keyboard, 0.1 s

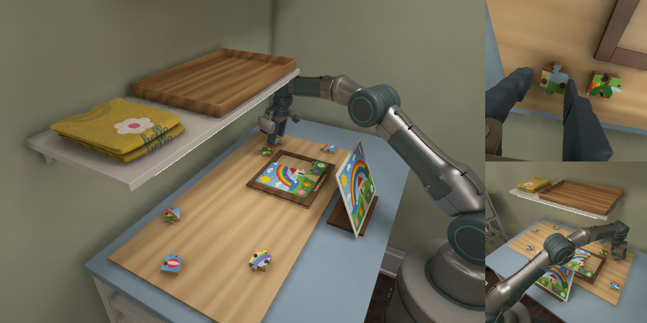R 115 656 1190, -17 98 12, -59 0 -81, 57. Base. Camera 694, -1 54 84, 100 1 0

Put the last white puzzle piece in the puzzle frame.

> d1 f2
